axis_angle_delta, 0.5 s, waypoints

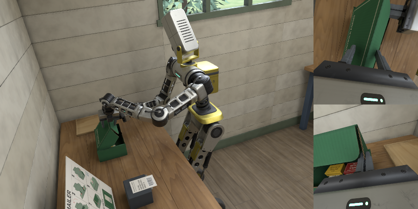R 569 -95 126, 99 7 -13, 8 -100 1, 2. L 581 58 183, 12 -39 -91, -99 -10 -9, 58. Base. Camera 556 1304 892, -19 -87 -45, -96 27 -10

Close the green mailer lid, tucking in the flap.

right position: -0.3 0.2 0.0; rotation: 0.44 -0.41 0.80 1.5; gripper: 0.0
left position: 0.2 0.0 0.0; rotation: -0.16 -0.97 0.19 0.9; gripper: 4.5
base: 0.0 0.0 0.0
